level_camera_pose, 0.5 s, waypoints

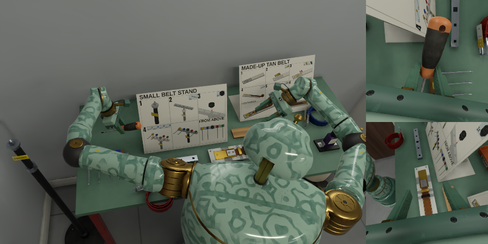R 367 946 790, -69 71 -13, -18 0 98, 65. L -243 1023 763, 32 95 -2, -6 0 -100, 26. Base. Camera 1188, 2 79 62, 100 -3 0
R592736447431571487482500598065 L439756441532595498494500400026 B500500500

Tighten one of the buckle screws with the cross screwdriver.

L489748437557582503504500400000
